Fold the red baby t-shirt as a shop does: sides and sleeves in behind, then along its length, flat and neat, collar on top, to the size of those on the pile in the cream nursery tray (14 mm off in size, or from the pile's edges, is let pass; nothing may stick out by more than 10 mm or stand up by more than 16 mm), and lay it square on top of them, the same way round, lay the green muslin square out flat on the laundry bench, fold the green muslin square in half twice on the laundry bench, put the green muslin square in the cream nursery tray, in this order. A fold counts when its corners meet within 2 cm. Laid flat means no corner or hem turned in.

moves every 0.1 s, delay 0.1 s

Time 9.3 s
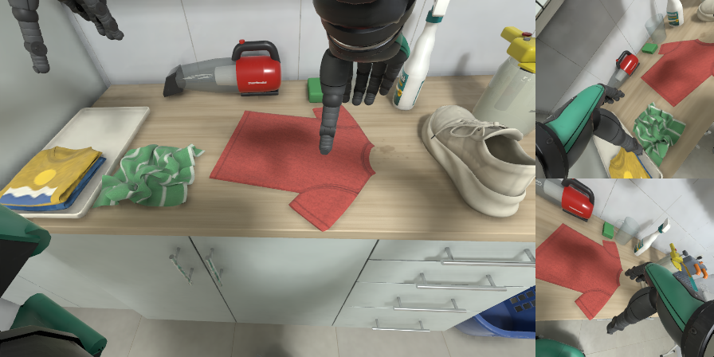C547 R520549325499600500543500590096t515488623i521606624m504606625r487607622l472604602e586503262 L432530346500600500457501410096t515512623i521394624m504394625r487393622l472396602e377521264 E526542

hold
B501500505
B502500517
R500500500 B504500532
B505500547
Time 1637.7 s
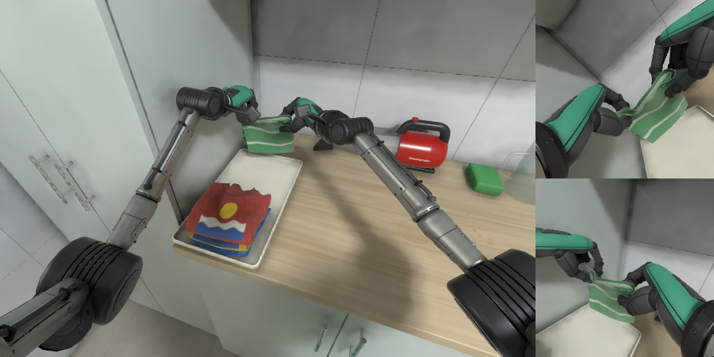C541 R508584402442571540502452588000t516540623i523556625m506554624r490543556l478542551e567573283 L485583410514588545465547419000t516460624i524445625m508446625r490457556l478458551e439583296 E510538

R501506503503500500500 L501507503503500499500
R501506503503500500500 L501506503503500499500
R501507502503500500500 L501507502503500499500
R501507502 L501508502503500499500
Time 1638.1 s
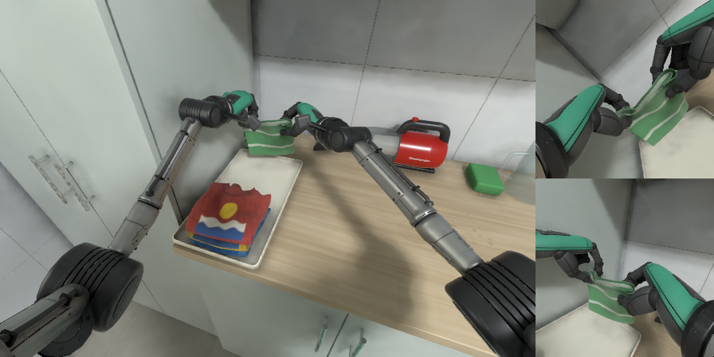C541 R509587403442569543502448586000t516540623i523556625m506554624r490543556l478542551e567574283 L485586411516586549466551421000t516460624i524445625m508446625r490457556l478458551e439585295 E510538

R501507502502500500500 L501508502502500499500
R501507502503500500500 L501507502502500499500
R501508501503500500500 L501507502502500499500
R500507501502500500500 L501508501502500499500
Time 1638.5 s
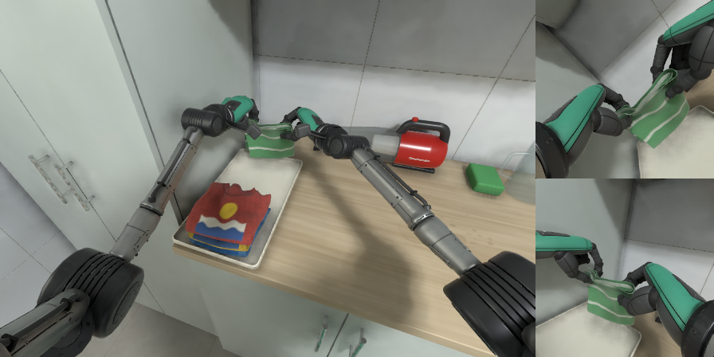C541 R509590404442568546502445584000t516540623i523556625m506554624r490543556l478542551e566574283 L486590412517584552467555423000t516460624i524445625m508446625r490457556l478458551e440586293 E510538

R501507501502500500500 L501508501502500499500
R501507501 L500508501502500499500
R501507501501500500500 L500507500
R500505501 L500504500501500500500
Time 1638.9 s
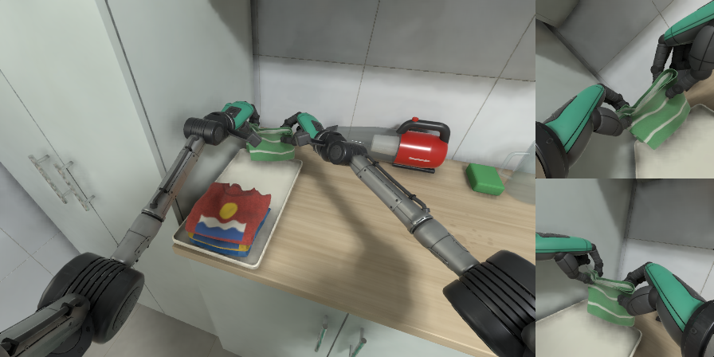C541 R510593405442567547502443582000t516540623i523556625m506554624r490543556l478542551e566574283 L486594413518582554467557425000t516460624i524445625m508446625r490457556l478458551e440587292 E510538

hold
hold
hold
hold
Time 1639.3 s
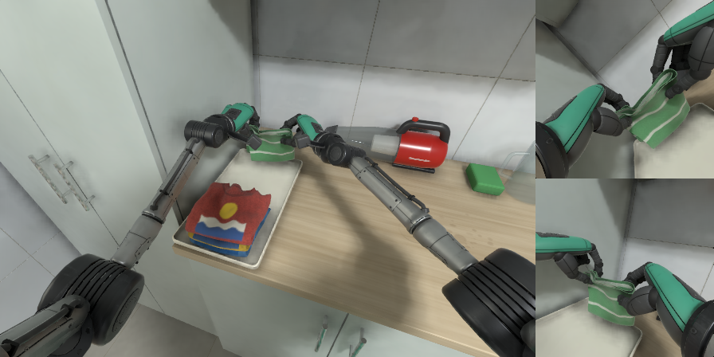C541 R510594405442566548502443582000t516540623i523556625m506554624r490543556l478542551e566574283 L486594413518582555467557425000t516460624i524445625m508446625r490457556l478458551e440588292 E510538

hold
R501499499
hold
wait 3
R501499503499500500500 L502499504498500501500
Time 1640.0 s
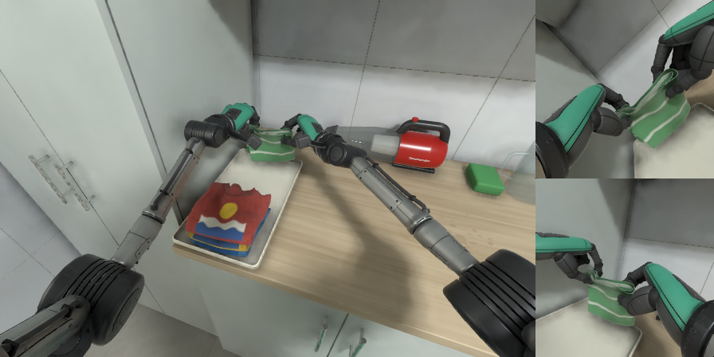C541 R510594405442566548502443582000t516540623i523556625m506554624r490543556l478542551e566574283 L486594413518582555467557425000t516460624i524445625m508446625r490457556l478458551e440588292 E510538

R502499507497500500500 L503499509497500502500
R503499508496500500500 L504498511497500502500
R503499507496500500500 L504499510497500501500e502487512
R503499506496500500500 L503499508496500501500e499486511
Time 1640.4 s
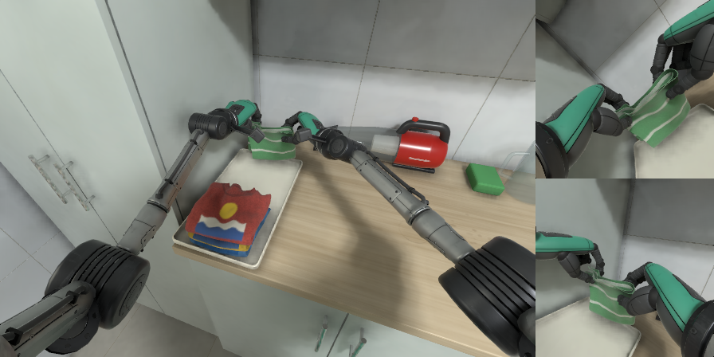C541 R510594407442568545502446584000t516540623i523556625m506554624r490543556l478542551e565571285 L487594416517584552466554423000t516460624i524445625m508446625r490457556l478458551e442584295 E510538

R501498504496500500500 L501499506496500502500e500487510
R501498503496500500500 L501498504496500502500e502490508
R502500502496501500500 L501499503496500502500e502492506
R501502502496501500500 L501501502496500502500
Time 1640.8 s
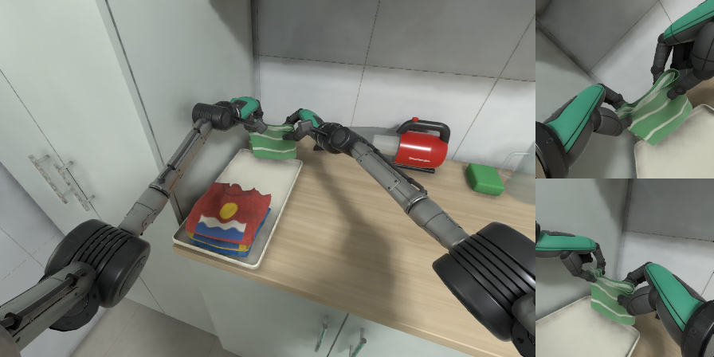C541 R511594409442571540502452588000t516540623i523556625m506554624r490543556l478542551e562567288 L488594419514588546465548420000t516460624i524445625m508446625r490457556l478458551e442578300 E510538

R501503501496500500500 L501502501496500502500
R500504500495500500500 L500505500496500502500
R500507499495500500500 L500507499496500502500e499494503
R500507499496500500500 L500507499496500502500
